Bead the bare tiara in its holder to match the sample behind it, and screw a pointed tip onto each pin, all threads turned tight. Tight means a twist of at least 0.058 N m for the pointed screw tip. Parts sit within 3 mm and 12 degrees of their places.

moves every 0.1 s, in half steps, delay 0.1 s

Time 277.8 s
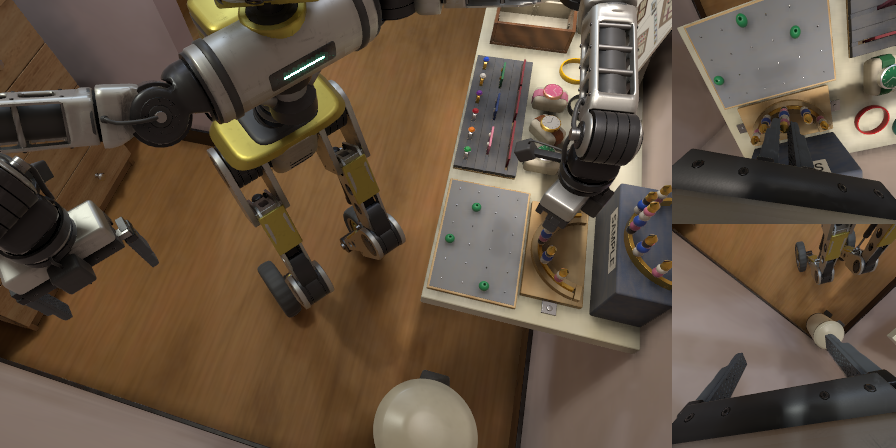C561 R419640306500600500583500556110e362605345 L577681342500600500577500563012e588621413

L500500500500606500500e500500500
L500500500500568500500
L500500500500528500500
hold
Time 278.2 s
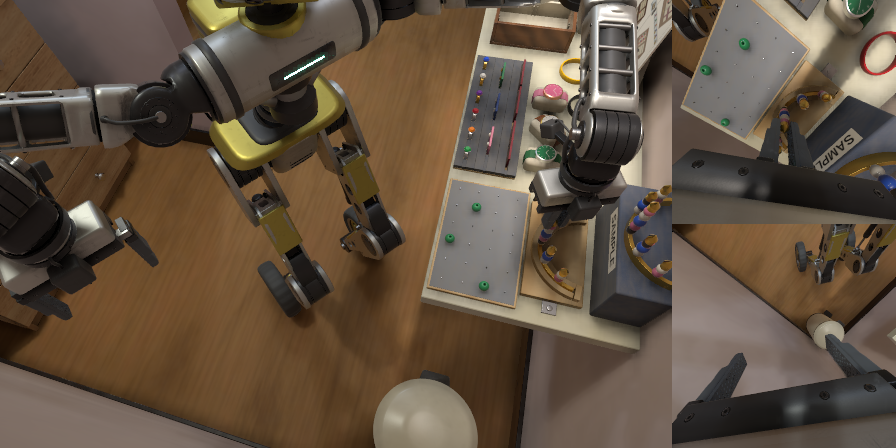C561 R419640306500600500583500556110e362605345 L577681342500600500600500509012e588621413

hold
L500500500500500500510
L500500500500500500508
hold
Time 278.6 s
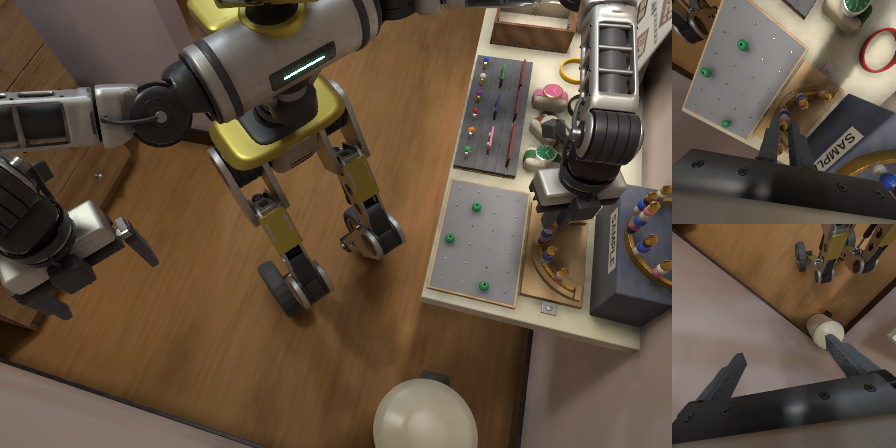C561 R419640306500600500583500556110e362605345 L577681342500600500600500507022e588622413

hold
L500498500
L500486500
L498468499
L492444503
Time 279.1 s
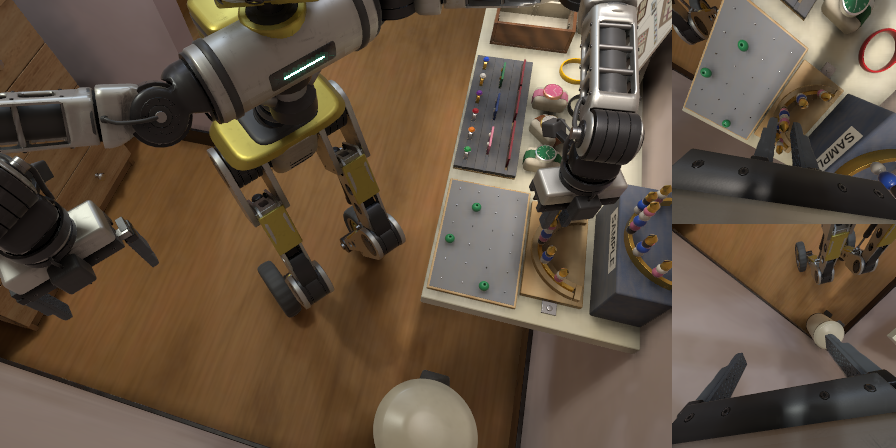C561 R419640306500600500583500556110e362605345 L577680342500600500600500507020e588621413

L482428506
L468430510
L450446516
L429468520
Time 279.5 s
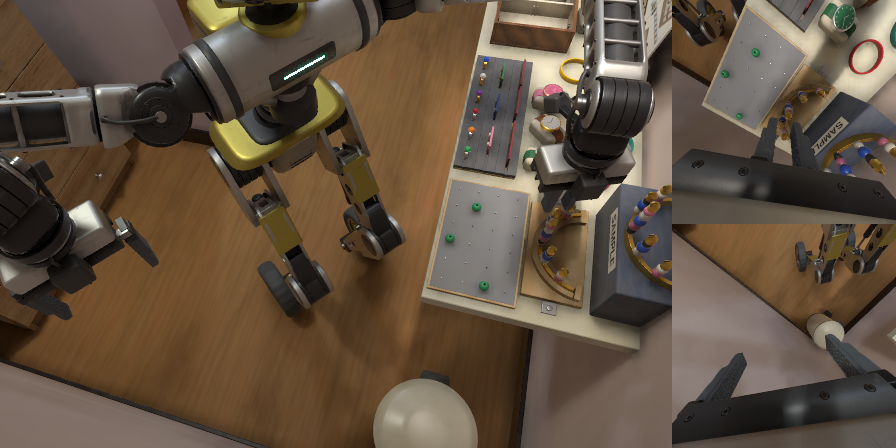C561 R419640306500600500583500556110e362605345 L573667343500600499600500507020e587616414

L416490526502500501530
L420508525e495488496
L433518520
L456516512
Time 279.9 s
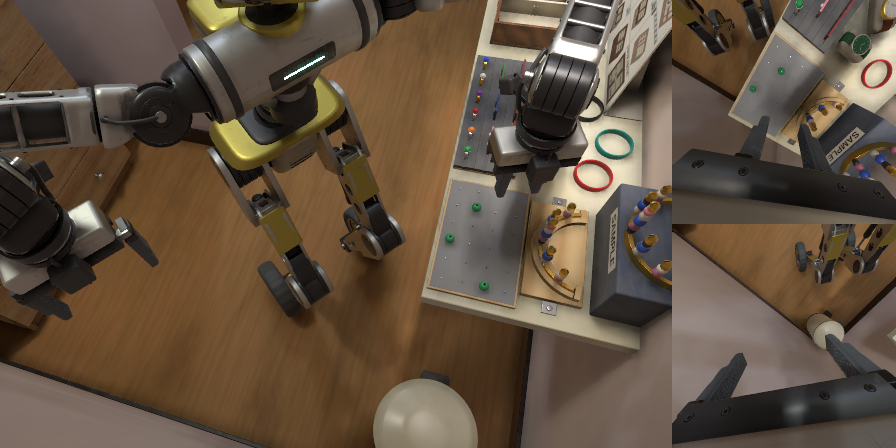C561 R419640306500600500583500556110e362605345 L555664348500600500600500507050e586612413

L475512507
L490506502
L497502501
hold
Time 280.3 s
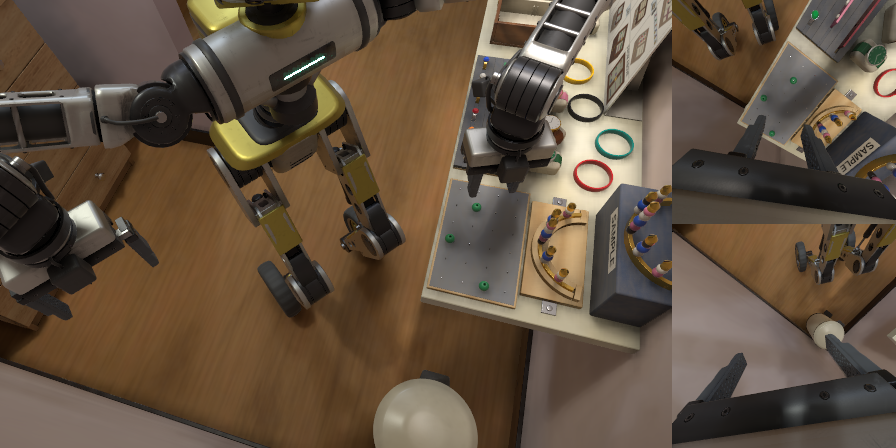C561 R419640306500600500583500556110e362605345 L550666350500600500600500507050e586613412

hold
hold
hold
hold
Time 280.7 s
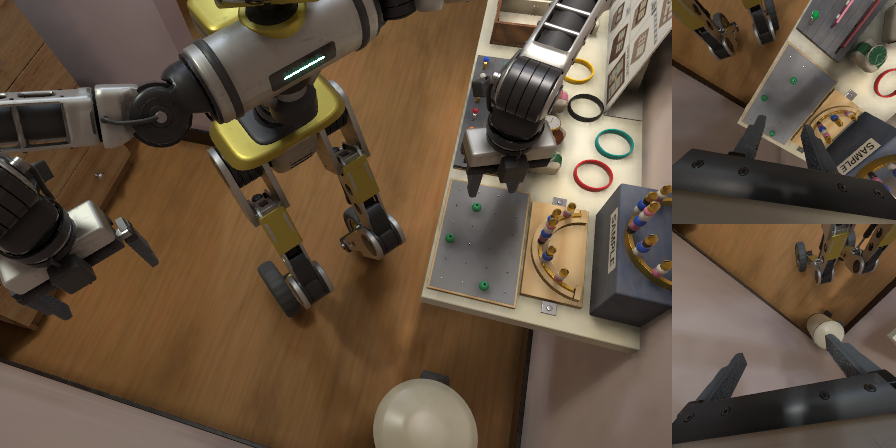C561 R419640306500600500583500556110e362605345 L550666350500600500600500507050e586613412

hold
hold
hold
hold
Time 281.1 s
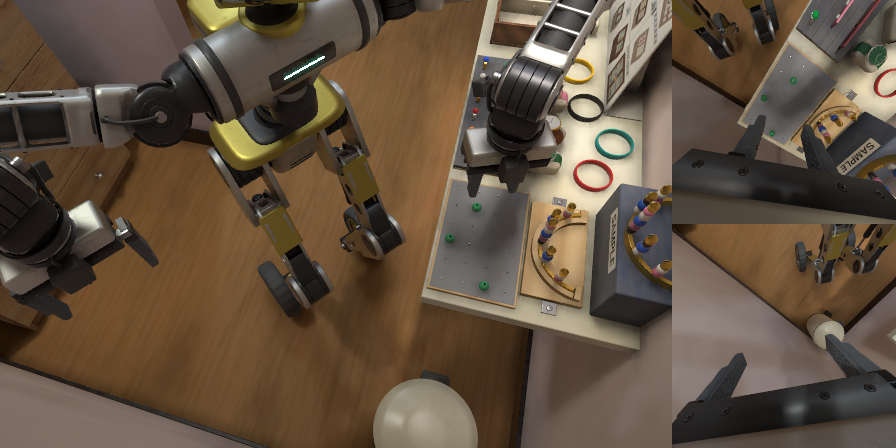C561 R419640306500600500583500556110e362605345 L550666350500600500600500507050e586613412

done
